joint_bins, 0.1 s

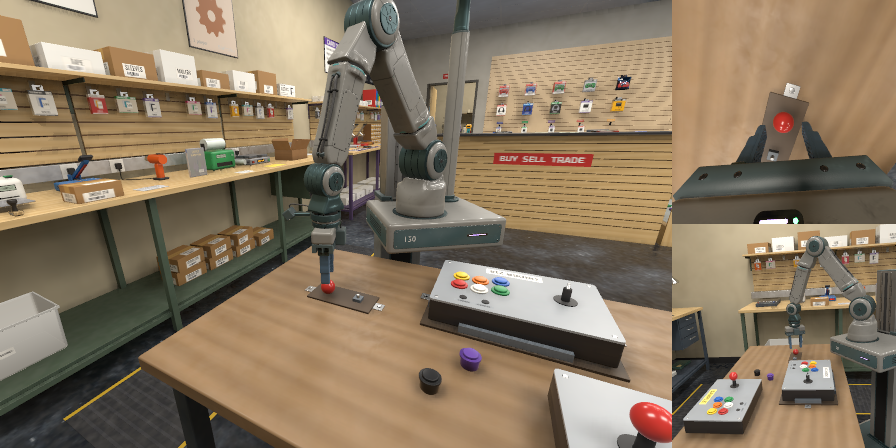R joints 56 31 2 130 -2 19 -129, 282 -309 58, 1 0 -100, -97 23 -1, 50. Torso joints 562. Base. Camera 929 -352 391, -95 10 -31, 11 99 -2

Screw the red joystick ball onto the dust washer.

128 133 128 127 127 124 128 116 128 128 128 128
